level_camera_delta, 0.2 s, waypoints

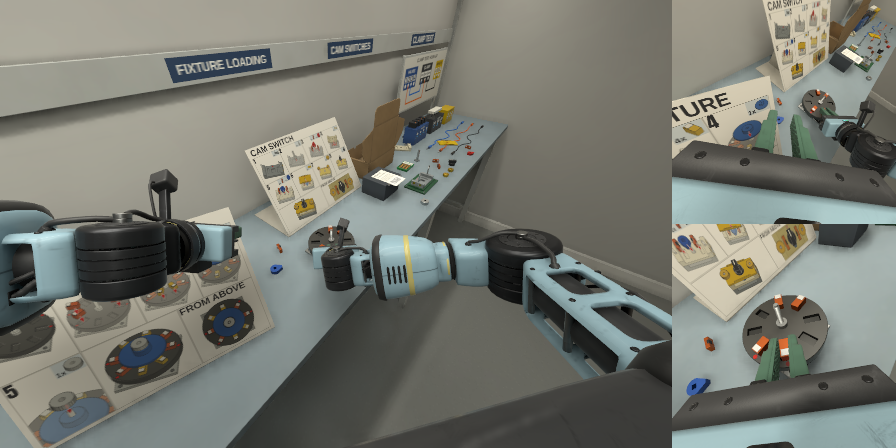R -9 511 504, -8 55 83, 100 0 10, 13. L -200 308 345, 8 56 82, 100 0 -10, 20. Base. Head -12 40. Camera 573, 0 64 77, 100 0 0

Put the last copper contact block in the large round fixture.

R500504500500500500487 L500500500 B500500500 E500500
